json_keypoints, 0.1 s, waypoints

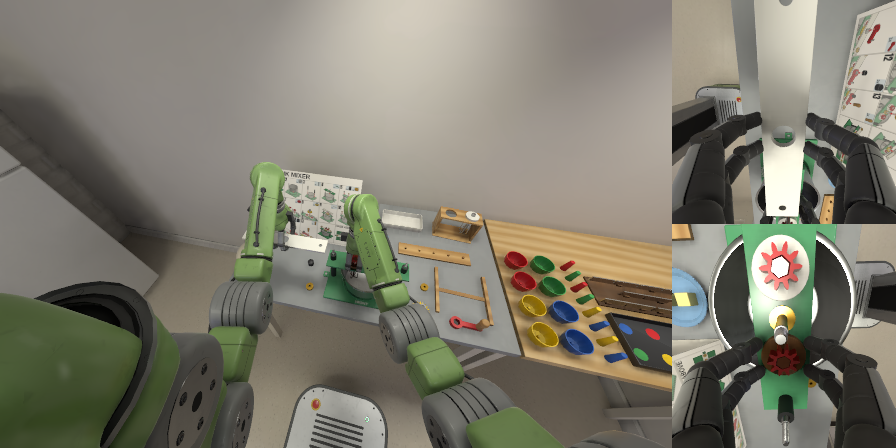R 541 44 151, 0 0 -100, -100 0 0, 45, tips 18 -31 146, 18 30 147, -18 31 146, -18 -31 146. L 522 290 226, 0 0 -100, 100 1 0, 44, tips 19 29 146, 18 -30 146, -18 -30 146, -18 30 146. Base. Camera 111 19 829, 64 14 -75, 22 -98 0
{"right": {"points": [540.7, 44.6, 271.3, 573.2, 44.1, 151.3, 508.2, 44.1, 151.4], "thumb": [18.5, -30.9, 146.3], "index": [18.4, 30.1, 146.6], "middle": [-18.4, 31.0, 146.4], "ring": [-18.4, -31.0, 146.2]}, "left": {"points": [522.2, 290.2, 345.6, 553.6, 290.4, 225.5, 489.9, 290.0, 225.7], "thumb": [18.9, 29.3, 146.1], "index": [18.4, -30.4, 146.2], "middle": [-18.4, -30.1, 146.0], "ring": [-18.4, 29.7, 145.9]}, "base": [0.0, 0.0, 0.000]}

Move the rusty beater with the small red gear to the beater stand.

{"right": {"points": [540.9, 44.5, 265.6, 575.9, 43.9, 145.7, 506.4, 43.7, 145.6], "thumb": [18.5, -33.2, 146.8], "index": [18.4, 32.8, 147.2], "middle": [-18.4, 32.4, 146.9], "ring": [-18.4, -32.3, 146.8]}, "left": {"points": [520.5, 290.5, 346.3, 545.5, 290.6, 226.5, 496.7, 290.5, 226.2], "thumb": [18.8, 7.3, 138.7], "index": [18.4, 0.8, 134.7], "middle": [-18.4, 1.2, 134.5], "ring": [-18.4, -0.3, 134.9]}, "base": [-0.4, -0.3, 0.000]}
